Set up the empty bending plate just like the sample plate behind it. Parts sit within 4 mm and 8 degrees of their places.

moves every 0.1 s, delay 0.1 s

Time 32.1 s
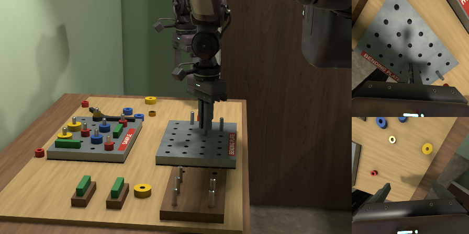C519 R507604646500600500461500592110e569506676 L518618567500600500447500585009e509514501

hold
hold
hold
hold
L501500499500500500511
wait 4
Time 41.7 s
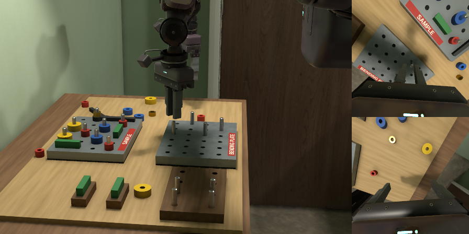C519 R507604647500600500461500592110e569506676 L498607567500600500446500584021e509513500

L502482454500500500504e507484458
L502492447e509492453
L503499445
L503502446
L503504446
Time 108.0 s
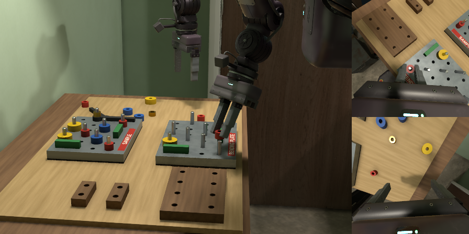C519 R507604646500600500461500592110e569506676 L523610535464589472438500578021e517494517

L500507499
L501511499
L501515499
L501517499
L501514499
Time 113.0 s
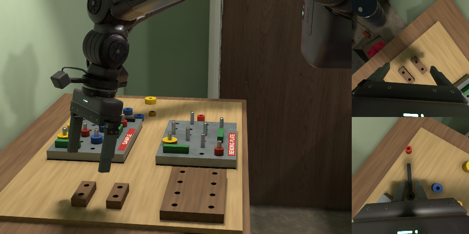C519 R444619619476589538584500554026e523527622 L456603484482597485438500579110e524507453

R501514500
R502515500
R501511501500500500474
R502506501
hold
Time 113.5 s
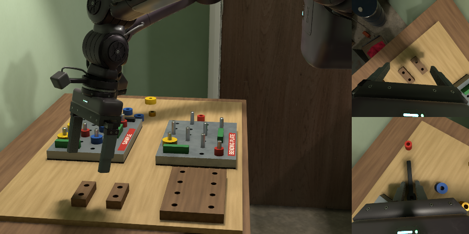C519 R444626618476589538585500553026e523532619 L456604484482597485438500579110e524507453

hold
hold
hold
R503498501
R503492501
R505484500500502501500
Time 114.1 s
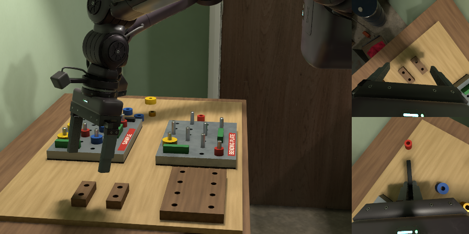C519 R444626618476589538585500553011e523532619 L456604484482597485438500579110e524507453

R517481496500511501500e498490497
R531482491500521500500 L502499501
R540484487500530500500
R546487485500537499500e497491474
R548490484500540499500e497479468 Le497502503
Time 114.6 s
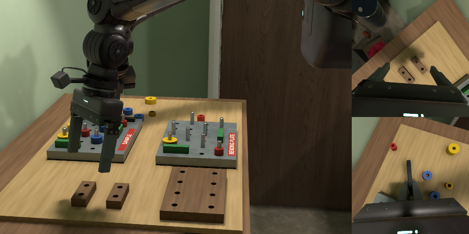C519 R455617615487589544596501527011e522527619 L456604484482597485438500579110e524507453

R548489484500541500500e499476471 Le497502503
R549490484500540500500e501478481
R549490484500540500500e501483490
R548491483500541499500e502484497
R547491482500541499500e503482504
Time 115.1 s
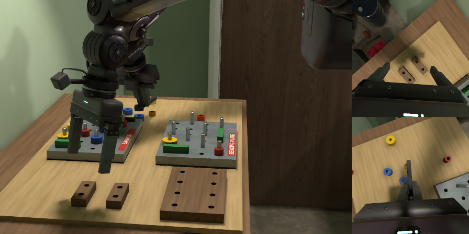C519 R480613605520589540589501454011e522514610 L456604484482597485438500579110e524508453

R547492481500540499500e504483514
R547491481500541499500e506483525
R547492480499541499500e507491537
R546493479499540500500e509503548
R542496481500537500500e511512549
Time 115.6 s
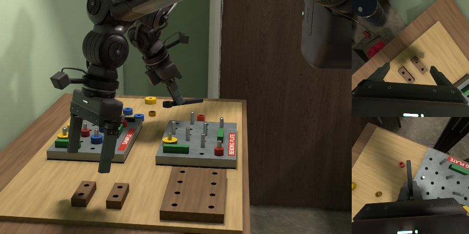C519 R504609594543589515533500406011e525505623 L456604484482597485438500579110e524507453

R535499483499532499500e512515543
R523503489499519499500e507514524
R511506495e501510508
R504505498500501500500e498505498
hold
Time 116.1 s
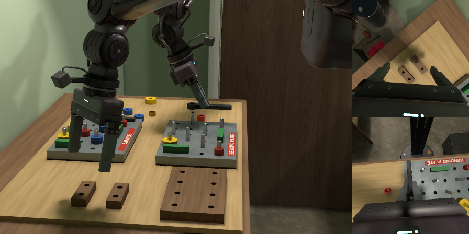C519 R519609587545589495489500401011e530511641 L456603485482597485438500579110e524507453

hold
hold
R502501501
R502503500
R501507500
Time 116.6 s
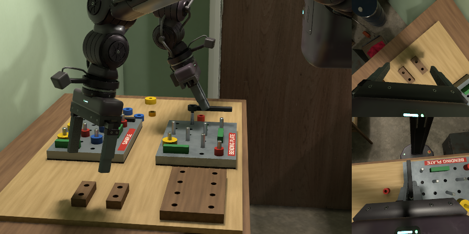C519 R519610586545589495488500401011e530511641 L456604484482597485438500579110e524507453

R501510500
R502514501
R501516501
R501515501
R502511501
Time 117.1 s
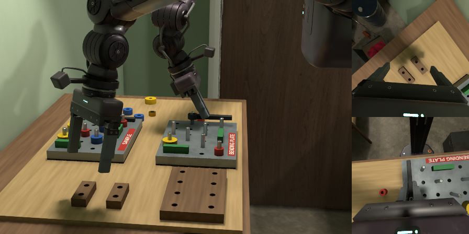C519 R519617586545589495488500401011e529515640 L456604484482597485438500579110e524507453

R501505501
hold
hold
hold
R502500500500500500511
hold
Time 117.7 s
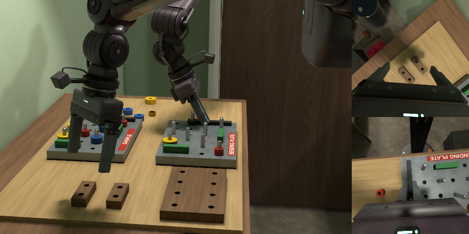C519 R519620586545589495489500401011e528517639 L456604484482597485438500579110e524507453

hold
hold
R501499501
hold
R501495501
R501488501
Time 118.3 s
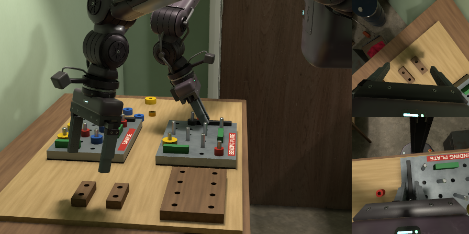C519 R519620586545589495489500401022e528517639 L456604484482597485438500579110e524507453

R501482507500497503514
R500480518500490509500e510477514
R499487531499482516500e517474523
R498498542498475522500e525479533
R497507544496473524500e532494543
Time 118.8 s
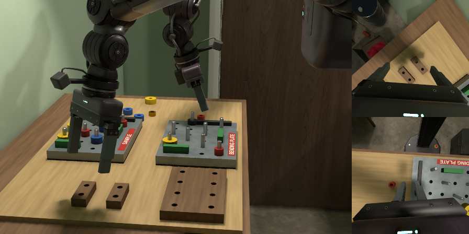C519 R519612596529596502508499400032e533508646 L456604484482597485438500579110e524507453

R497512539494475522500e538511548
R498514527495483516500e532519538
R500513513498492507500e515517518
R500509504e502511504
hold
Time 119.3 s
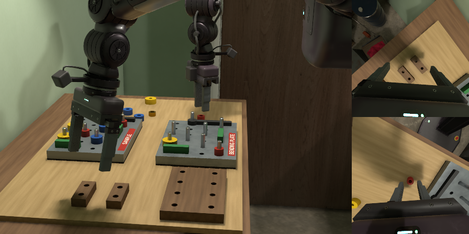C519 R518619611500600499540499408036e550512666 L457603485482597485438500579110e524507454

hold
hold
hold
R501508500500500501500e497510499
R501516500e497518500
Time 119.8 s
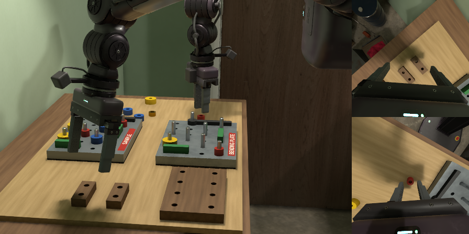C519 R517620611500600500540500408036e550513666 L456603485482597485438500579110e524508453

R501517500e496517498
R501513501e496510497
R501506500
R502501500
hold
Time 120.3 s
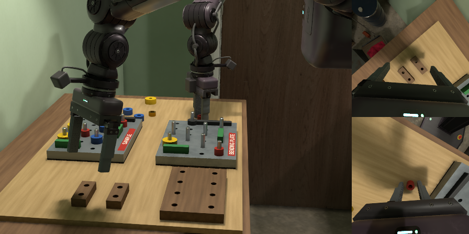C519 R517627611500600500540500408036e549519666 L456603485482597485438500579110e524507454

R501499500500500500464
hold
hold
hold
hold
hold
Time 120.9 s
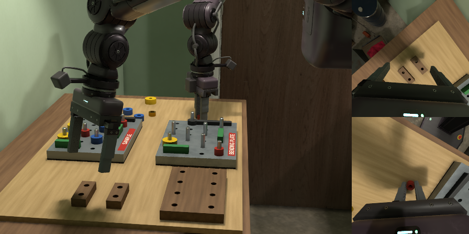C519 R517627611500600500540500408021e549519666 L456604484482597485438500579110e524507454

R502499500
R502493498
R503486493500499500500
R507480481500493500500
R511477469501486500500
R514478462501483500500
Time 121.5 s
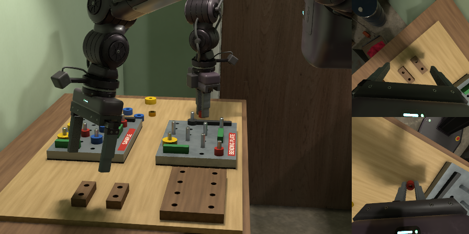C519 R519621607500600500544500410021e548517665 L456603485482597485438500579110e524507454

R515480460500482500500e478488475
R515482460499481500500e478488470
R514484460500481500500
R513487463500483500500
R512492468500487500500
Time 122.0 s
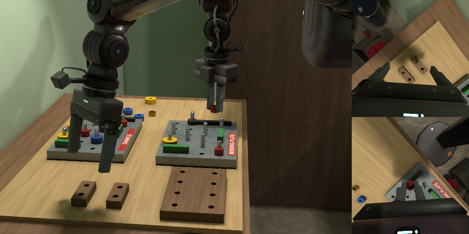C519 R526611585499600500572501430021e536511651 L456604484482597485438500579110e524507454

R509499480499492499500
R504505491
R502505499
hold
R501500501
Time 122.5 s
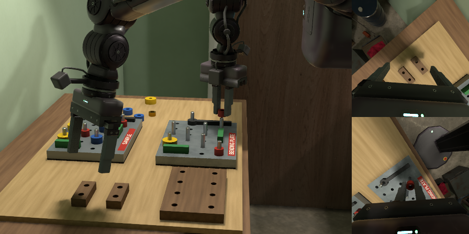C519 R529611575500600500580499440021e530511642 L456604484482597485438500579110e524507454

hold
hold
hold
R501501501500500501500
R501504501
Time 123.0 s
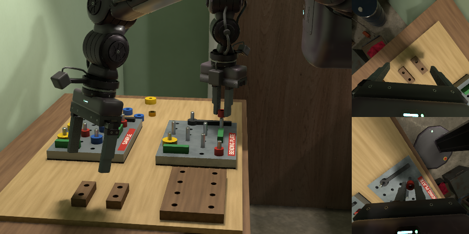C519 R529611575500600500580499440021e530512642 L456604484482597485438500579110e524507454

R501507501
R501510501
R501515501
R501517501e497508494
R501515501
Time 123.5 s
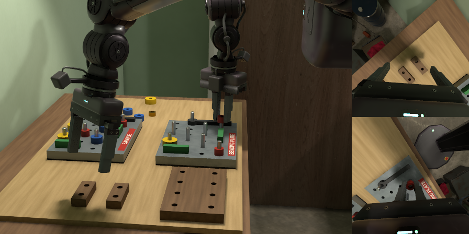C519 R529616575500600500580500440021e530515641 L456604484482597485438500579110e524507454

R501510501
R502505500
hold
hold
R501500501500500500511
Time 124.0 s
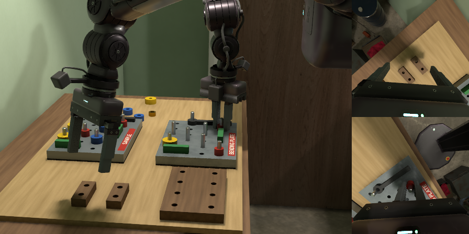C519 R529621575499600500580500440021e529517640 L456604484482597485438500579110e524507454

hold
hold
hold
hold
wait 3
R501498500
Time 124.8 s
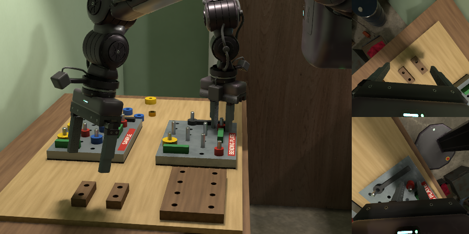C519 R529621575500600500580500440032e529517640 L456604484482597485438500579110e524507454

R501493500
R501485501
R500473502
R496465504
R485467511
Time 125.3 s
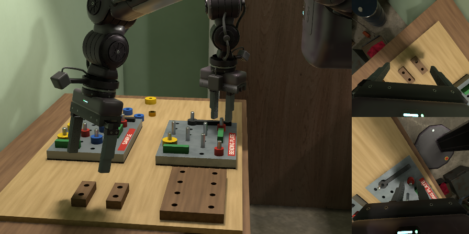C519 R528612575499600500580500440032e530513642 L456604484482597485438500579110e524507454

R474475518500500500511
R465486523e511490513
R461495526e509493511
R459501528
R459503528
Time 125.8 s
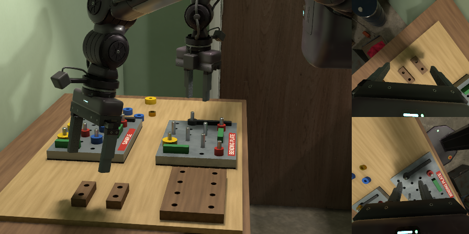C519 R511603587500600500580500440043e536506650 L456604484482597485438500579110e524507454

R460505527
R460505527
R460506527e495502493
R460507526
R461511526
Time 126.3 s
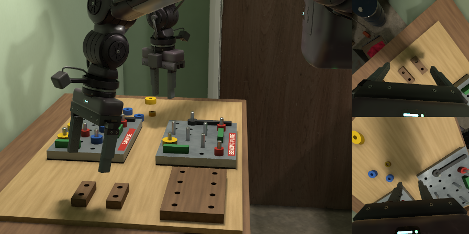C519 R488606602500600500580500440043e537507651 L456604484482597485438500579110e524507453

R464516524
R473521518
R484524512
R494520506
R499512501
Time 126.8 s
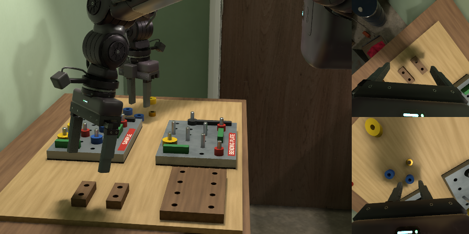C519 R473617612500600500580500440043e532514646 L456604484482597485438500579110e524507453

R502505500
hold
R501500501
hold
R501501500
R501508500
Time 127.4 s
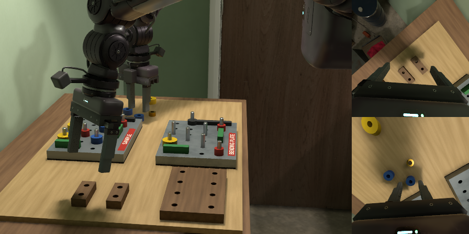C519 R473620612499600500580500440043e531516645 L456604484482597485438500579110e524507453

R502515501e495507491
R502516501501500499500e494508491
R501512500e495510493
R502507500e497507496
Re498503497
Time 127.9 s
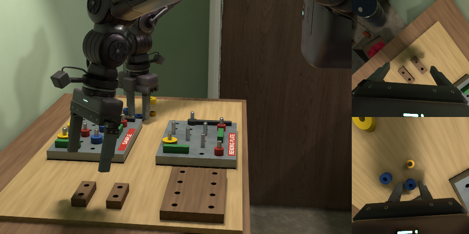C519 R473626612500600500580500440043e530519643 L456603484482597485438500579110e524507453

hold
R501499501500500501460
R501499501500500501460
R501499500500500500460
hold
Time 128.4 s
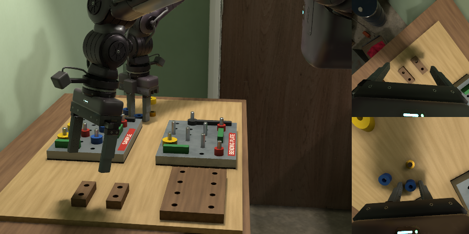C519 R473627612500600501580501440043e530519643 L456604484482597485438500579110e524507453

hold
R502500501500500500466
hold
hold
R502498500
R503493499
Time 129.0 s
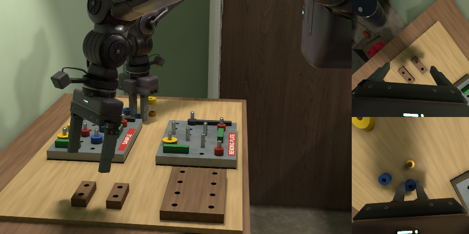C519 R473627612500600501580500440027e530519643 L456604484482597485438500579110e524507453

R506486495
R517481485499503500500
R528479474499505500500
R535481468500506500500e502489501
R536483465500506500500e500491498
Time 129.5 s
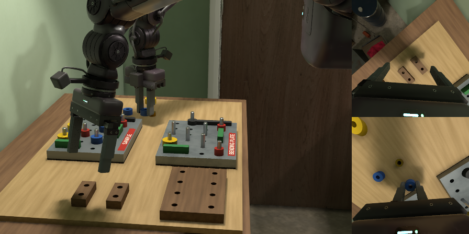C519 R479620605500600500578500437027e532516646 L456604484482597485438500579110e524507453

R537484464500506500500
R537484465500506499500
R538485465500506499500
R538486464500506500500
R538487464500506500500e492490480
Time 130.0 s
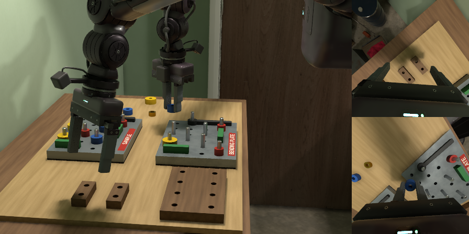C519 R499611585500600500570500429027e532512645 L456604484482597485438500579110e524507453

R536489465500506499500e492484477
R532496470500505499500e492492479
R526504477499504500500
R515509487499503500500
R506511496
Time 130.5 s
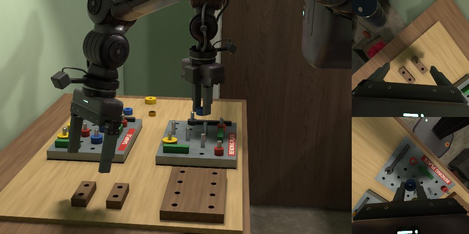C519 R516608567500600501563501422027e527509634 L456604484482597485438500579110e524507453

hold
R501501501
hold
hold
R501502501
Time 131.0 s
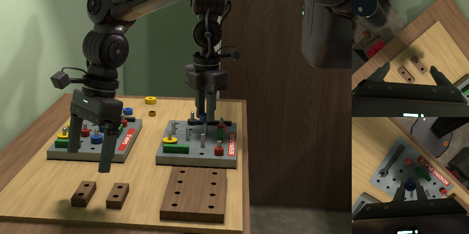C519 R518611566500600500562500421027e527511633 L456604484482597485438500579110e524507454

R501504501
R501508501
R501511501
R501514501
R501516501
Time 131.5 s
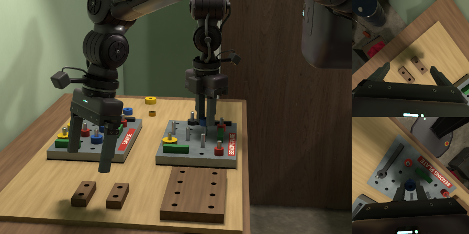C519 R518614566500600500562500421027e526513632 L456604484482597485438500579110e524507454

R501515501
R501511501
R501505500
hold
hold
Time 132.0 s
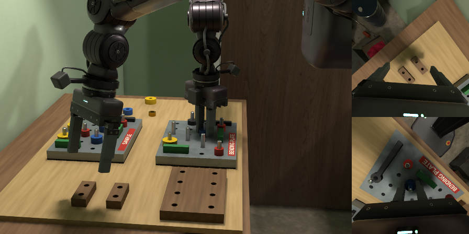C519 R518621566500600500562500421027e525517631 L456604484482597485438500579110e524507453

R501500501500499500512
hold
hold
hold
hold
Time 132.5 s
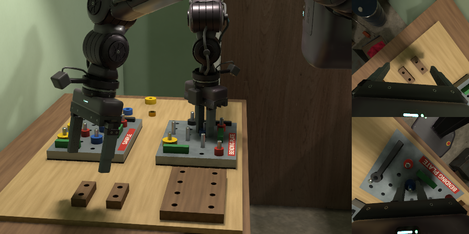C519 R517621566500600500562500422029e525517631 L456604484482597485438500579110e524507453

hold
R501498501
R501492500
R501484501e502488501
R500473503
R499465507
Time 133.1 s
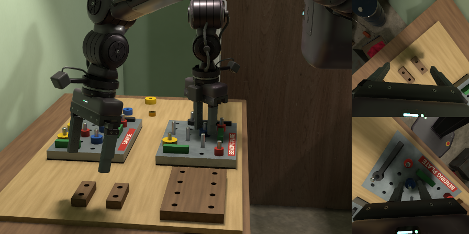C519 R517618566500600500562500422039e526515631 L456604484482597485438500579110e524508453

R493468519
R488477531
R483488541
R481498546500500500511e517495530
R480503547
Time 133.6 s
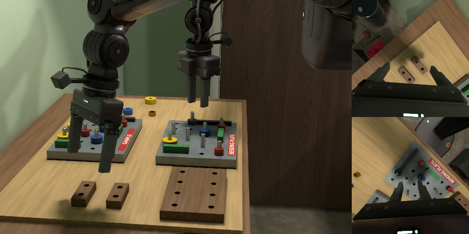C519 R512604579500600500562500422039e533507644 L456604484482597485438500579110e524508453

R480506546
R481507546
R481507546
R480507546e511502513
R480507546e510501511
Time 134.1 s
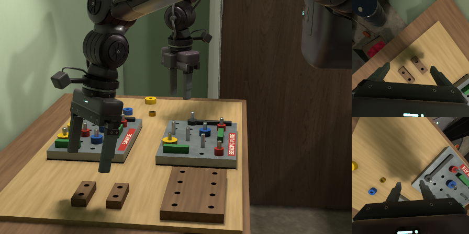C519 R501607604500600500562500422050e542508658 L456604484482597485438500579110e524508453

R480507546e509503510
R481507546e506504507
R481506545
R480507545
R480508545e499513502
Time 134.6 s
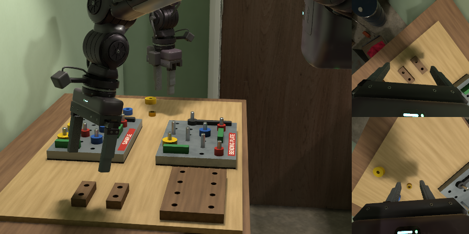C519 R490611629500600500562500422050e548509664 L456603485482597485438500579110e524507453

R481509544
R485510538
R488510530
R493510517e494514497
R498510506
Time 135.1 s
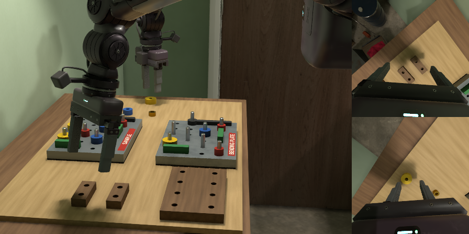C519 R480617651500600500562500422050e547515664 L456603485482597485438500579110e524507453

hold
hold
hold
hold
hold
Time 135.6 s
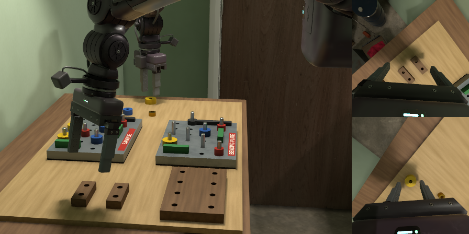C519 R479619653500600500562500422050e546518664 L456604485482597485438500579110e524507453

R501500500
R501504500
R502512500
R502516500
R502515499
R501510499
